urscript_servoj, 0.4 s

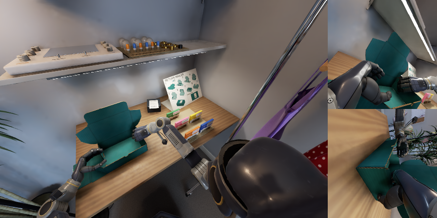R joints 37 27 -43 82 57 -67 -105, 572 -135 39, 64 3 -77, -6 100 -1, 14, tips 14 35 123, 21 64 125, 4 62 126, -13 58 121, -27 59 109. L joints -20 11 43 71 91 -71 -35, 522 90 88, 12 -98 -16, -94 -5 -35, 46, tips 18 -14 124, 21 -75 125, 4 -75 126, -13 -75 122, -28 -78 109. Torso joints 580. Base. Camera 105 -44 652, 66 -40 -64, -52 -86 0
servoj([0.6452, 0.4774, -0.7551, 1.4383, 0.9868, -1.1610, -1.8267]) # right
rq_move(219) # right
set_thumb([0.014, 0.035, 0.123]) # right
set_index([0.021, 0.064, 0.125]) # right
set_middle([0.004, 0.062, 0.126]) # right
set_ring([-0.013, 0.058, 0.121]) # right
set_little([-0.027, 0.059, 0.109]) # right
servoj([-0.3519, 0.1964, 0.7441, 1.2431, 1.5878, -1.2342, -0.6079]) # left
rq_move(132) # left
set_thumb([0.018, -0.014, 0.124]) # left
set_index([0.021, -0.075, 0.125]) # left
set_middle([0.004, -0.075, 0.126]) # left
set_ring([-0.013, -0.075, 0.122]) # left
set_little([-0.028, -0.078, 0.109]) # left
set_torso([0.580])
set_base([0.000, 0.000, 0.0000])

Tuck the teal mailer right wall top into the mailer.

servoj([0.6669, 0.4237, -0.7476, 1.4488, 0.9950, -1.0847, -1.9215]) # right
rq_move(253) # right
set_thumb([0.020, 0.058, 0.113]) # right
set_index([0.020, 0.050, 0.120]) # right
set_middle([0.005, 0.051, 0.120]) # right
set_ring([-0.012, 0.055, 0.120]) # right
servoj([-0.3596, 0.1885, 0.7450, 1.1931, 1.6088, -1.2296, -0.6551]) # left
rq_move(126) # left
set_thumb([0.005, -0.012, 0.123]) # left
set_little([-0.027, -0.079, 0.109]) # left
set_torso([0.579])
set_base([0.000, 0.000, -0.0001])
